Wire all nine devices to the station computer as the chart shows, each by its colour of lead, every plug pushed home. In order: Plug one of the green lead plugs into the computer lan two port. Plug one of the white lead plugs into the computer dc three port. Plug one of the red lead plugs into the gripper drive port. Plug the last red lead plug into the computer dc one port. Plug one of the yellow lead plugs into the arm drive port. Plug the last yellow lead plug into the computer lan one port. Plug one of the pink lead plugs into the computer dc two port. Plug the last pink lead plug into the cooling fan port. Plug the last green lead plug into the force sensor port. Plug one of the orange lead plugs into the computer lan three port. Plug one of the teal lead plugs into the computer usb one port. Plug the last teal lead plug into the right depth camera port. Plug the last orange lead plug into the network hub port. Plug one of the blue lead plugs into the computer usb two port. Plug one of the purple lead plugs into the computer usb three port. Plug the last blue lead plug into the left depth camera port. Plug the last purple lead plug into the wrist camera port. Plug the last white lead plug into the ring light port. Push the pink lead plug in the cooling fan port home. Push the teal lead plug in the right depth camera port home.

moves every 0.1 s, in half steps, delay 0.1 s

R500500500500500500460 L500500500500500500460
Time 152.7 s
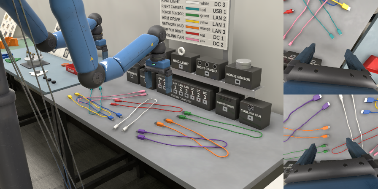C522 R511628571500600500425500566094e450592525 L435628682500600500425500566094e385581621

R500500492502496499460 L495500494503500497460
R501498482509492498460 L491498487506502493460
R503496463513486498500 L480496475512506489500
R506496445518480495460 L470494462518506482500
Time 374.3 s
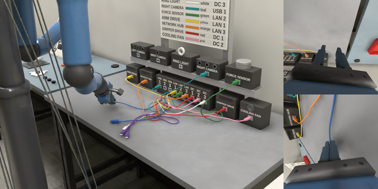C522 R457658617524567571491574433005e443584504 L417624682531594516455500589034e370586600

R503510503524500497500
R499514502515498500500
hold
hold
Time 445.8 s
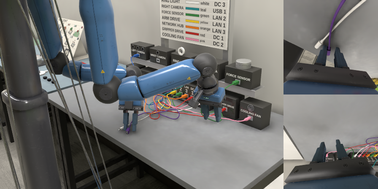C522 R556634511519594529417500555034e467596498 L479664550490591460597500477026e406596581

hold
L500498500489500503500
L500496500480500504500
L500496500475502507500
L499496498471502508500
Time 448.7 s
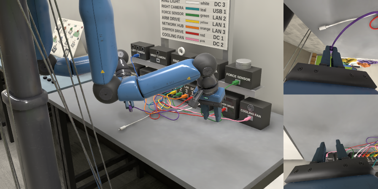C522 R556634511519594529417500555034e467596498 L481640564524574438593500537011e390596579

L512468570505432491500
L511472574510434486500
L511476576518436482500
L512478579525438480500
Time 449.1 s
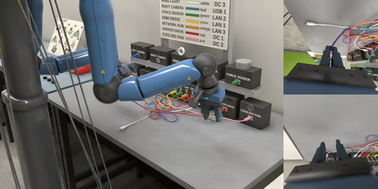C522 R556634511519594529417500555034e467596498 L484634580557574464563488577011e376593573

L512480579530440482500
L510482572532446484500
L510482564531454488500
L511486555529460492500
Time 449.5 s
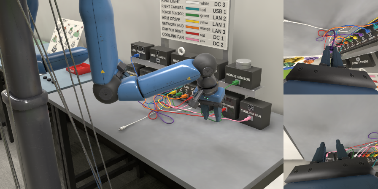C522 R556634511519594529417500555034e467596498 L486630596571570507526464590011e366590574

L508488548529466494500
L509488547528468496500
L511486547530466497500
L514486550535462500500
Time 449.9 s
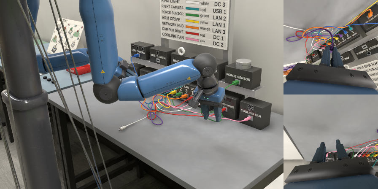C522 R556634511519594529417500555034e467596498 L488627607567562540502445583011e369591580

L516484557541458504500
L517482561548458508500
L517482561551458511500
L517484561554458516500
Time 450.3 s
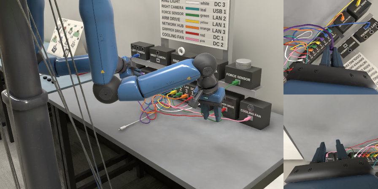C522 R556634511519594529417500555034e467596498 L492623620546544577483419557011e385595583

L516484559554460522500
L517484555551462526500
L515486555550466529500
L513488546541472529500
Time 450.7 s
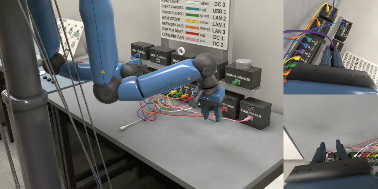C522 R556634511519594529417500555034e467596498 L495620633515514598489402516011e408595581

L509490532529478523500
L505494518517488513500
L502498509507496506500
hold
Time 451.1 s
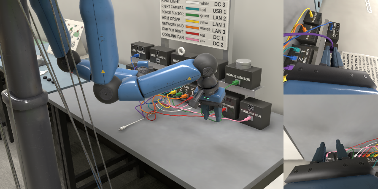C522 R556634511519594529417500555034e467596498 L497618638504500600500400500011e418594581

hold
hold
hold
hold
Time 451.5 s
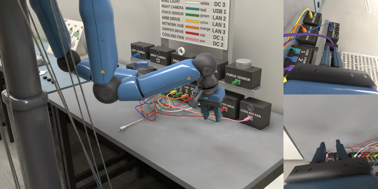C522 R556634511519594529417500555034e467596498 L497618638504500600500400500011e418594581

L500502500
hold
hold
hold
L514502515
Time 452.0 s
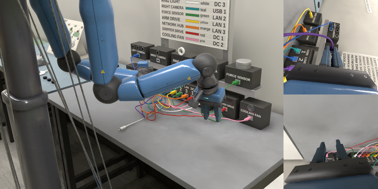C522 R556634511519594529417500555034e467596498 L497619638504500600500400500011e418594581

L531504530
L540506539
L542506540
L539504537
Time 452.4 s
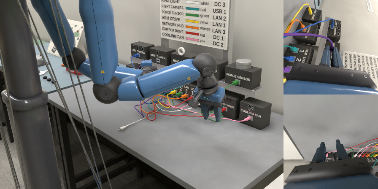C522 R556634511519594529417500555034e467596498 L504620644504500600500400500011e428591583

L531502528
L516500515500500500500
hold
hold
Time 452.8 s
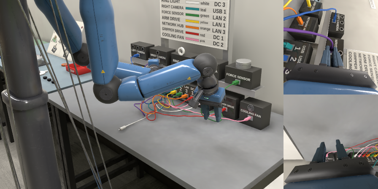C522 R556634511519594529417500555034e467596498 L509620650504500600500400500011e434589584

hold
hold
hold
L505498506
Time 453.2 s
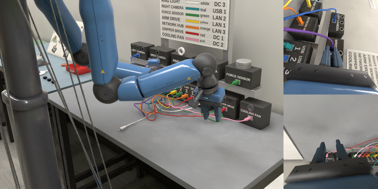C522 R556634511519594529417500555034e467596498 L509620649504500600500400500011e434589584

L507498511
L511498514
L514500515
L518500516
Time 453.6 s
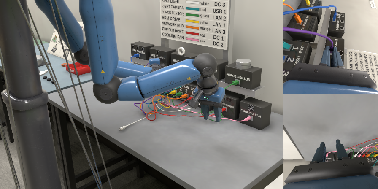C522 R556634511519594529417500555034e467596498 L511620652503499600500400499011e437587585

L521500519
L520500516
L515500513
L507500506
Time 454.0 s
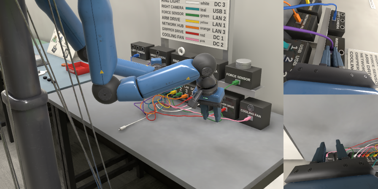C522 R555634511519594529417500555034e467596498 L512620652502500600500400500011e440586586

L498500499
hold
L498500499
hold
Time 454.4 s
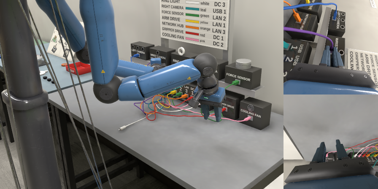C522 R556634511519594529417500555034e467596499 L512620653503500600500400500011e437587586

hold
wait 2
L499500498
hold
hold
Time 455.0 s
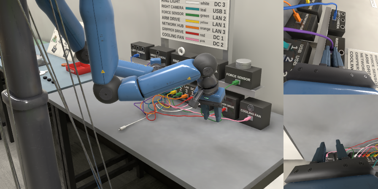C522 R556634511519594529417500555034e467596498 L512620653504500600500400500011e437587586

L502500501
L505500504
L510500507
L514500510
hold
